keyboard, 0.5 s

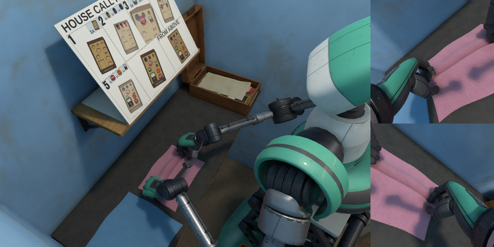R -20 896 590, -3 100 -5, -85 0 53, 14, tips 16 32 124, 23 59 125, 6 64 125, -10 41 64, -22 40 58. L -124 895 421, 3 100 5, 84 0 -54, 31, tips 15 -23 124, 24 -70 125, 6 -70 125, -10 -40 66, -22 -39 59. Base. Camera 912, -2 76 65, 100 3 0

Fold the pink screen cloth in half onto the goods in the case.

R> a1 r1 x14 thumb 1 12 -3 index -1 -6 -1 middle -1 -6 -1 ring 0 0 -4 little 0 1 -2 L> r1 x15 thumb 0 -5 0 index 0 6 0 middle 0 7 0
